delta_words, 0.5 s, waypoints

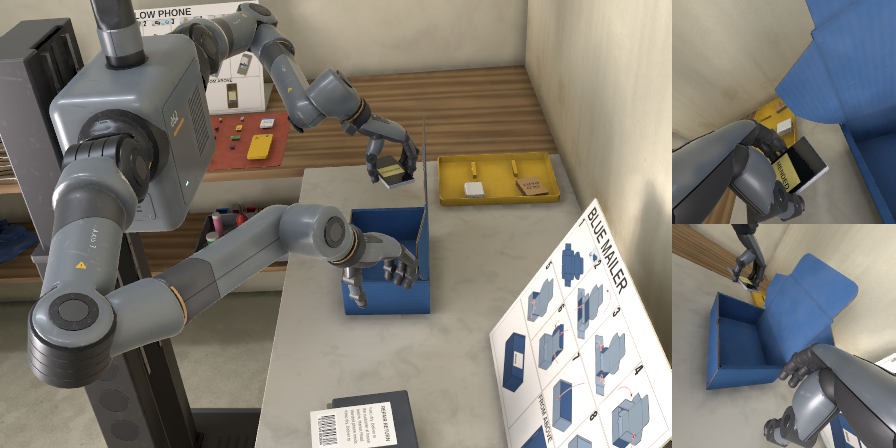R -6 767 964, 7 100 6, 74 -9 67, 55, tips 16 11 123, 27 82 125, 6 83 124, -16 83 121. L 39 781 1354, 0 100 -2, -96 -1 -29, 53, tips 17 -12 124, 27 -81 125, 6 -81 124, -16 -80 121. Base. Camera 1686, -5 55 83, 100 10 0

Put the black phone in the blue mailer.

R right 0 open 1t500500500i500500500m500500500r500500500 L left 27 up 4 near 65 cw 10 tipright 1 close 15t501485499i500508500m500504500r500501500 B500500500
